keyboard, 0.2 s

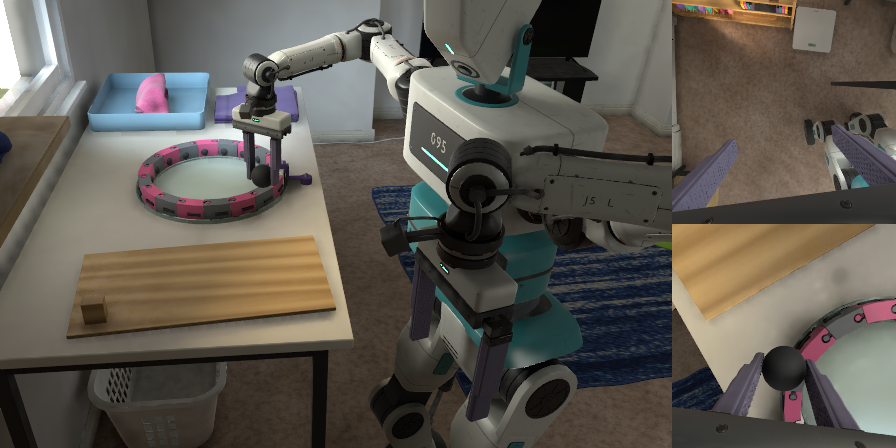R -151 710 1343, -1 100 -1, -90 0 43, 54. L 151 545 557, 0 100 0, -37 0 93, 128. Base. Camera 821, 2 53 85, 100 -3 0

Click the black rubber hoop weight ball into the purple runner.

R> d23 w42 e2 x10
